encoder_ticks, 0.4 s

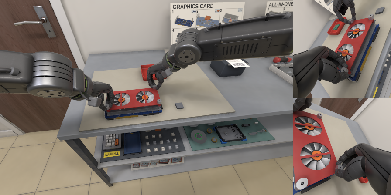R joints 130 40 -127 112 97 -40 31, 510 -98 66, -2 -2 -100, 79 62 -2, 8, tips 13 30 104, 20 50 105, 5 50 105, -8 36 47, -18 35 43. L joints 137 41 -126 131 82 -47 64, 428 82 66, -2 1 -100, -87 49 3, 8, tips 12 -31 104, 20 -50 105, 5 -52 106, -9 -35 47, -18 -35 43. Torso joints 533. Base. Camera 134 -11 386, 70 -10 -71, -14 -99 0
3530,2507,607,3326,3149,1592,2400,8,13,30,104,20,50,105,5,50,105,-8,36,47,-18,35,43,3605,2519,620,3542,2980,1511,2772,8,12,-31,104,20,-50,105,5,-52,106,-9,-35,47,-18,-35,43,533,0,0,2048

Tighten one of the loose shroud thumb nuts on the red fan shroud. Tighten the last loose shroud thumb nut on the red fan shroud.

3551,2345,623,3346,2975,1262,3231,0,14,43,99,19,44,103,5,44,102,-8,36,47,-18,34,44,3378,2601,805,3349,3470,1462,1691,0,13,-43,100,19,-45,103,4,-44,103,-9,-36,46,-18,-34,44,533,0,0,2048
